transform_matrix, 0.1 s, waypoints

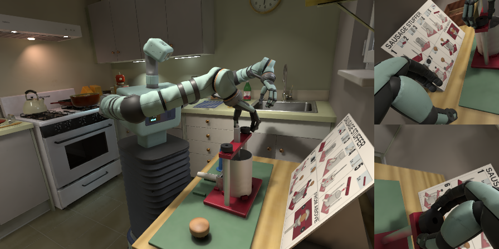R 582 43 221, -1 -1 -100, 51 86 -1, 38, tips 12 13 104, 17 64 105, 3 64 105. L 509 301 262, -15 -31 -94, -91 42 0, 39, tips 13 -13 104, 18 -65 106, 4 -65 105. Base. Camera 976 -551 448, -74 61 -28, 65 76 -6
right matrix: -0.861 0.509 -0.009 0.582 0.509 0.861 -0.008 0.043 0.003 -0.011 -1.000 0.221; gripper: 0.038; thumb: 0.012 0.013 0.104; index: 0.017 0.064 0.105; middle: 0.003 0.064 0.105
left matrix: -0.397 -0.906 -0.146 0.509 -0.852 0.423 -0.308 0.301 0.341 0.002 -0.940 0.262; gripper: 0.039; thumb: 0.013 -0.013 0.104; index: 0.018 -0.065 0.106; middle: 0.004 -0.065 0.105
base: 0.000 0.000 0.000

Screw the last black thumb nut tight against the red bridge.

right matrix: -0.999 -0.044 -0.006 0.583 -0.044 0.999 -0.005 0.042 0.006 -0.005 -1.000 0.221; gripper: 0.029; thumb: 0.012 0.018 0.104; index: 0.018 0.059 0.105; middle: 0.003 0.060 0.105
left matrix: -0.397 -0.906 -0.146 0.508 -0.852 0.423 -0.308 0.302 0.341 0.002 -0.940 0.261; gripper: 0.040; index: 0.018 -0.066 0.106; middle: 0.004 -0.066 0.105
